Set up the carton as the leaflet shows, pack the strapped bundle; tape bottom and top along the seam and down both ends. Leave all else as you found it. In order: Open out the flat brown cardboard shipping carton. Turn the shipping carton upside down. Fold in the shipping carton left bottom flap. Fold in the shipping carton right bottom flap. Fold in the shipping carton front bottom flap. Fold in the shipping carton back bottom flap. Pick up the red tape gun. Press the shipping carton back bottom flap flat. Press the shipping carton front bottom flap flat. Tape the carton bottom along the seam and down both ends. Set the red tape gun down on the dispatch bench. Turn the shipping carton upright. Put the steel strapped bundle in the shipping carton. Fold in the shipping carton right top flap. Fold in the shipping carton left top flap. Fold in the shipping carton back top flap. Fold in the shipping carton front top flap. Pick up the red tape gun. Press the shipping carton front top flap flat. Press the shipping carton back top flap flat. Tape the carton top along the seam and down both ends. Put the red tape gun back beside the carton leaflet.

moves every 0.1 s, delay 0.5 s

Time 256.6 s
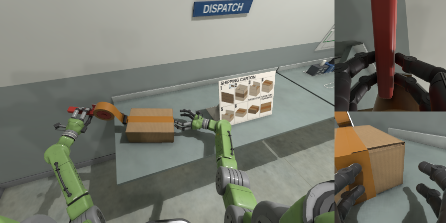C546 R520658387412517543544501590081t519452647i518549647m482548646r482451646e558632286 L392631379507501600523403499016t517511644i518480647m482480647r482511645e434645257

L510501500500501502500
L510499499500501503500t502477489i499535479m499536481r499474485
R498500499t500496501 L511493499500501508500
R499500499 L511485499500500514500i499534480m499537481r499474485
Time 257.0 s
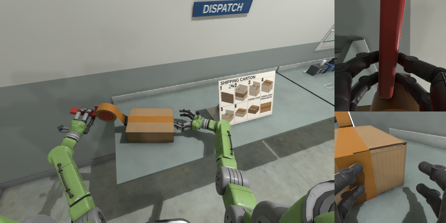C546 R519658387411517543544501590079t518454646i518549647m482548646r482451646e557632286 L393634379507500600518402499016t517513645i518482646m482480647r482512645e435646256

R500500499t501495501 L512482499500500516500i499534480m499536481r499474485
R500500499 L512481499500501517500t503477488i499534480m499536481r499473485
R500499499 L513481498500501516500i499534480m499536481r499472485
L515481498500500514500i499534480m499536482r499472485
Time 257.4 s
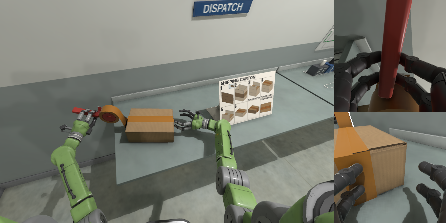C546 R519658387411517542543501590079t518454646i518549647m482548646r482451646e558632286 L396635379508501600526404499016t516515646i518483645m482480647r482512645e436646255

L516482498501500513500i499534480m499536482r499472485
L516482498501500514500i499534480m498536481r498472484
L517483499500500514500i499534480m498535482r498471484
Rt499497499 L518483499500500512500i499534480m498535481r498471484
